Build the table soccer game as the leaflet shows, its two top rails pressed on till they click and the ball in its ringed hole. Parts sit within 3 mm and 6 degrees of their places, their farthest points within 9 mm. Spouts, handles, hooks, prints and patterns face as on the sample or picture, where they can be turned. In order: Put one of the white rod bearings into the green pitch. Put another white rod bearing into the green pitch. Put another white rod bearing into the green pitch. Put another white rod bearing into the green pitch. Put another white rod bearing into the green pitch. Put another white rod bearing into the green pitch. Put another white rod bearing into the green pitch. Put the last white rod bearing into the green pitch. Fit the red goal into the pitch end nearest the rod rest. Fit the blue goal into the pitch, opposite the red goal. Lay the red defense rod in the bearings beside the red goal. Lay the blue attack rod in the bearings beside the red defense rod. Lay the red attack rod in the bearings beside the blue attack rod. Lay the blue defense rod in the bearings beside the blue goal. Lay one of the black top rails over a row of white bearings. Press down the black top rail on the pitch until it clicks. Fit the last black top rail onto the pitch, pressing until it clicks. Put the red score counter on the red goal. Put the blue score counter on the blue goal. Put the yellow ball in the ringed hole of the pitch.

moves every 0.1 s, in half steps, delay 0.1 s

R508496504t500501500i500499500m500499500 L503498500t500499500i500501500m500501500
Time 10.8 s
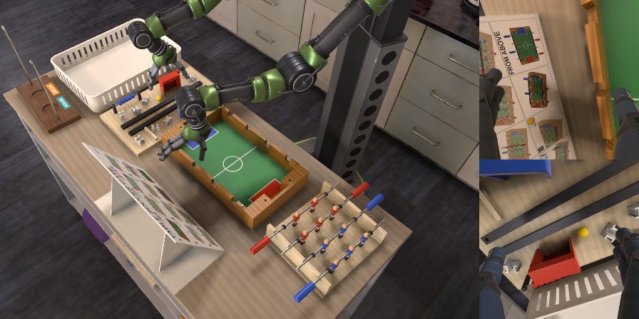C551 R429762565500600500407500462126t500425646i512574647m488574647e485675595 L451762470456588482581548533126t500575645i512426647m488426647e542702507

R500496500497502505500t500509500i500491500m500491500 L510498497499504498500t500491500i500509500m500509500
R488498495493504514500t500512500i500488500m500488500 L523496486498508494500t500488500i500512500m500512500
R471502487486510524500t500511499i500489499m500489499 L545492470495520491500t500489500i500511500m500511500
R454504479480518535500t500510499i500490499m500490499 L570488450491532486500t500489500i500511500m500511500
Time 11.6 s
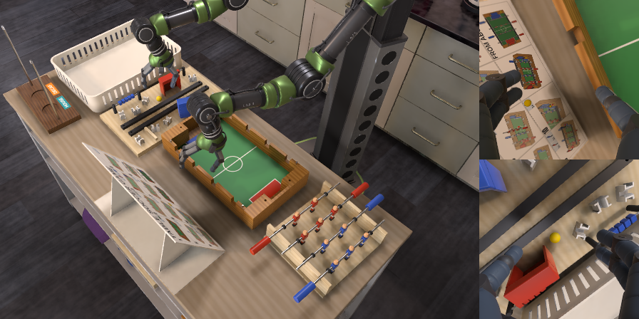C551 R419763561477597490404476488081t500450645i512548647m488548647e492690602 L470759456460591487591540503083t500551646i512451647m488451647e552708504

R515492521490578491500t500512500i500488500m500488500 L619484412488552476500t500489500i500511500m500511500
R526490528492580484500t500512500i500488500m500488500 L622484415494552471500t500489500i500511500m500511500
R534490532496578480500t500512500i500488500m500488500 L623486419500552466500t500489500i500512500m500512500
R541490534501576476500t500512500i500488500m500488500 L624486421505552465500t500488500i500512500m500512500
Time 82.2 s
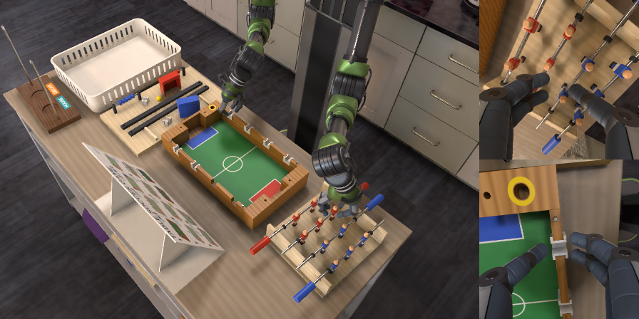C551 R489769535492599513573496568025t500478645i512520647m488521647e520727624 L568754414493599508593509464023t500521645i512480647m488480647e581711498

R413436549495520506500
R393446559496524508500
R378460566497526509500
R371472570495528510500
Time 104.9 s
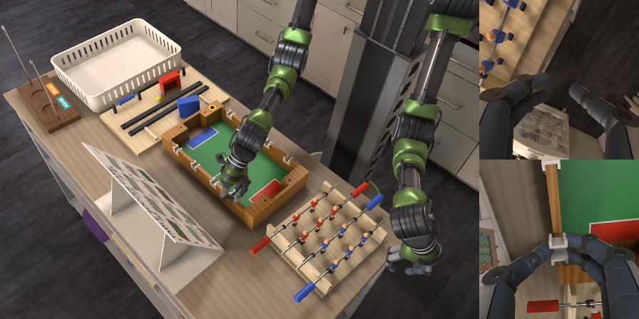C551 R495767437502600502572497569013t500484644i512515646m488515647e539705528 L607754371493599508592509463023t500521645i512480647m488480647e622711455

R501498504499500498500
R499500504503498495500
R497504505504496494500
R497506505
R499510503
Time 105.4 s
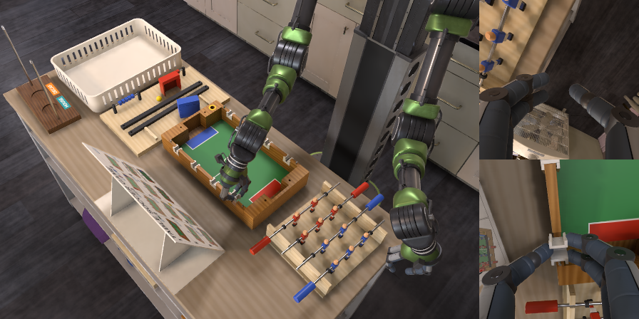C551 R495767437504600504571494570013t500484644i512515646m488515647e538703527 L608754371493599508592509463023t500521645i512480647m488480647e621711455

R499512504t500513495i500488495
R501512504
R501514504
R501514504
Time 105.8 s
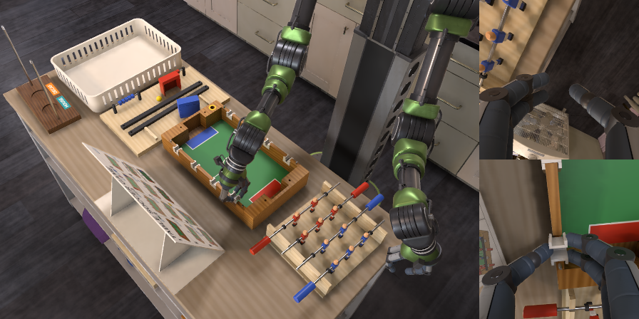C551 R495769437505600504571494570013t500484645i512515646m488514647e538703527 L607754371493599508592509463023t500521645i512480647m488480647e622711455

R499514503
R499512503
R499514504
R501512504
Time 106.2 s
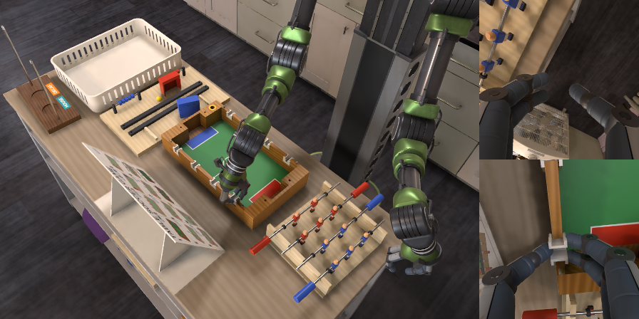C551 R495772437505600504571494570013t500484645i512515646m488514647e538703527 L608754371493599508592509463023t500521645i512480647m488480647e622711455

R501512504
R501512502
R501514502
R501510504
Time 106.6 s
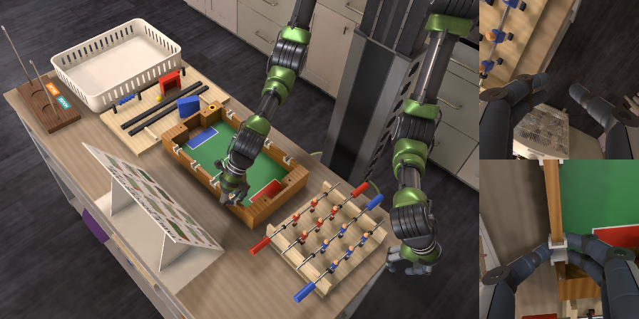C551 R495775437505600504571494570013t500484645i512515646m488514647e537702526 L608754371493599508592509463023t500521645i512480647m488480647e622711455

R499506504
hold
hold
hold
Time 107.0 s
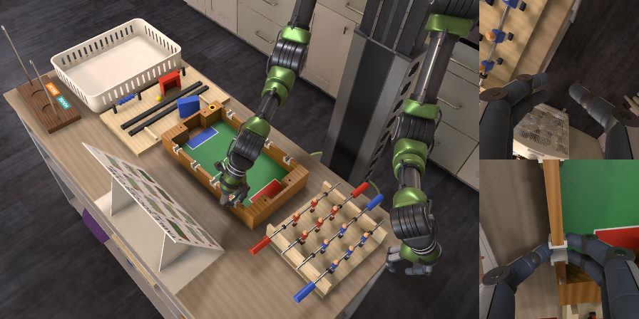C551 R495776437505600504571494570013t500484645i512515646m488514647e537702526 L608754371493599508592509463023t500521645i512480647m488480647e622711455

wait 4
Rt500507498i500494498m500493498
Rt500501500i500499500m500499500
Rt500499500i500501500m500501500
Rt500497500i500503500m500503500
Rt500496500i500504500m500504500
Rt500492500i500508500m500510500
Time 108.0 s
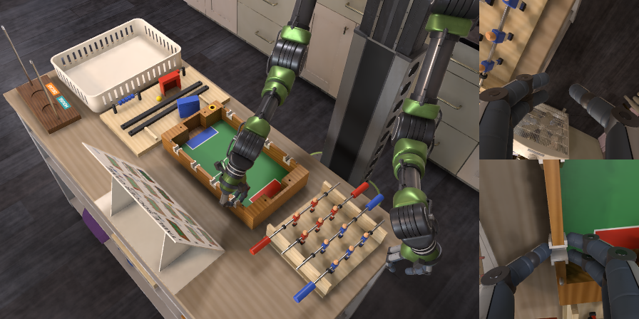C551 R495776437505600504571494570020t500481645i512518646m488518647e537702526 L608754371493599508592509463023t500521645i512480647m488480647e621711455

Rt500489500i500510500m500512499
Ri500509500
hold
Rm500502500
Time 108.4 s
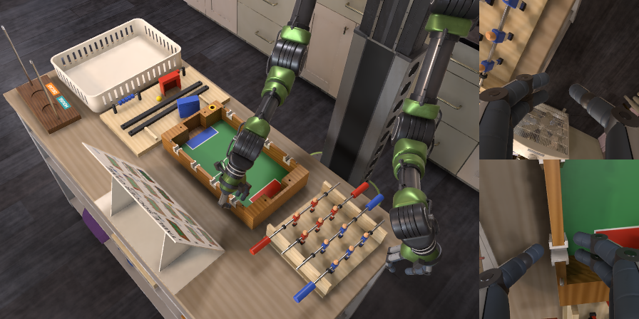C551 R495776437505600504571494570040t500471645i512527646m488528646e537702526 L607754371493599508592509463023t500521645i512480647m488480647e621711455

hold
hold
R499494504 L501492502
R499480504e496476495 L501480504e499480496
R499462504e496458495 L501460504e499460496
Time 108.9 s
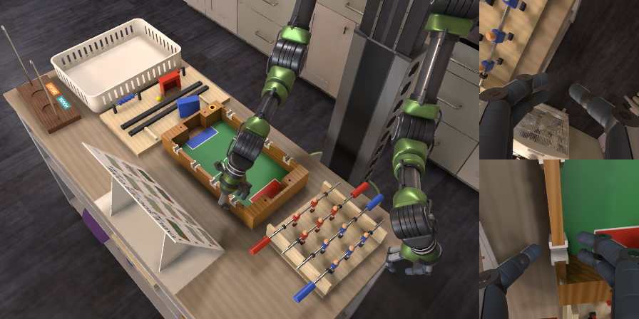C551 R495774437505600504571494570042t500470645i512529646m488529646e537702526 L608752371493599508592509463023t500521645i512480647m488480647e621711455

R501446502e496442495 L499446504e499446496
R501440504e496440495 L499440504e499442496
R501442504e496440495 L499444504e499442496
R501456504e496446495 L501456502e499450496
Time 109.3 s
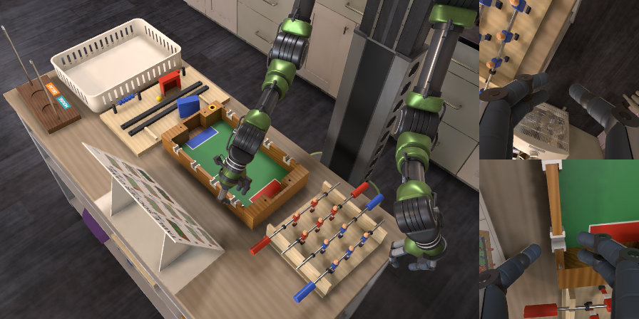C551 R495765437505600504571494570042t500470645i512529646m488529646e537693526 L608743371493599508592509463023t500521645i512480647m488480647e621702455

L501474502
hold
hold
hold
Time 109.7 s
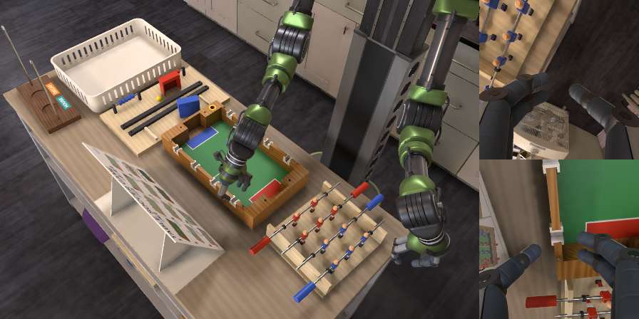C551 R495764437505600504571494570042t500470645i512529646m488529646e537689526 L608742371493599508592509463023t500521645i512480647m488480647e622698455

R492496520500504500500
R483496539500510500500
R469494571500518500500
R455494599498526501500
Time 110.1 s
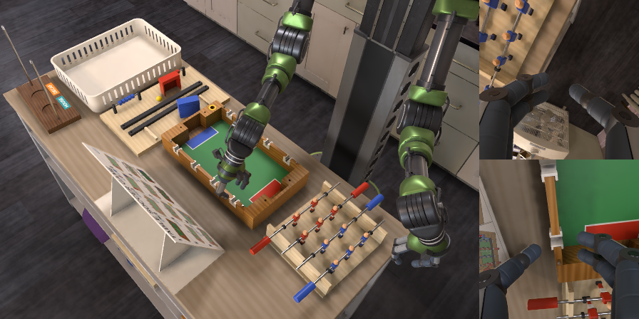C551 R493763441505600504574494567042t500470645i512529646m488529646e537693530 L608741371493599508592509463023t500521645i512480647m488480647e622698455

R443494622499534503500
R437494636501538502500
R435494641501542502500
R433494644501542502500
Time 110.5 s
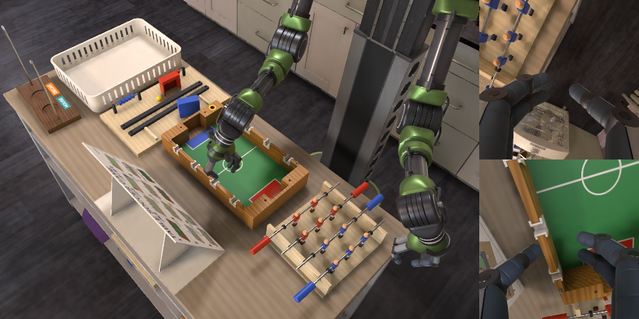C551 R483762462505600502586495551042t500470645i512529646m488529646e539702545 L608741371493599508592509463023t500521645i512480647m488480647e622698455

R433494644501544502500
R433494644501544502500
R433494644501546502500
R433494644501548502500
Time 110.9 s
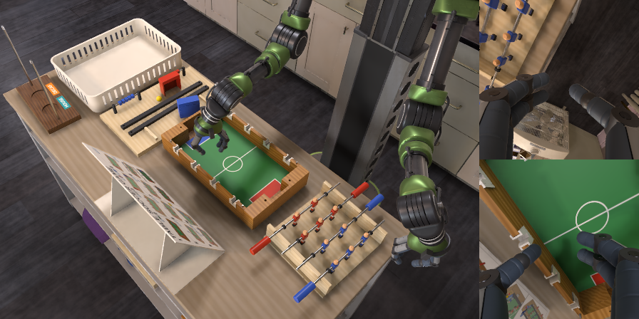C551 R472762484504600501596496528042t500470645i512529646m488529646e540708557 L608741371493599508592509463023t500521645i512480647m488480647e622698455

R433494644501548502500
R433494644501550502500
R433496644503550501500
R433496644503550501500
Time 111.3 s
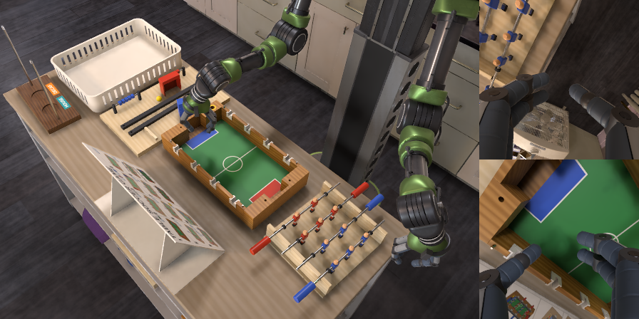C551 R461761507504600500600496501042t500470645i512529646m488529646e541710566 L608741371493599508592509463023t500521645i512480647m488480647e621698455

R433496642501550502500
R433498642501552502500
R435500643500552500500
R435500643500552500500
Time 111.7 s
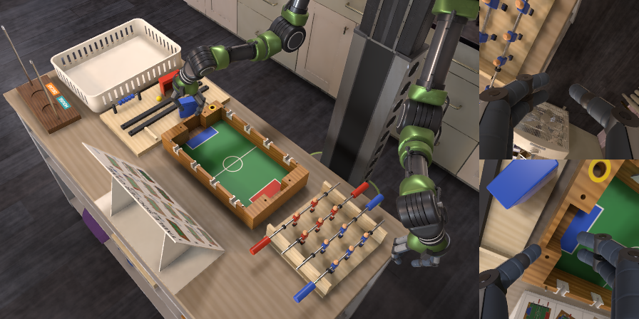C551 R450761530503600499596496472042t500470645i512529646m488529646e539711571 L607741371493599508592509463023t500521645i512480647m488480647e621698455

R433498644500552500500
R433498644503552501500
R433498644503550501500
R435498641501550502500
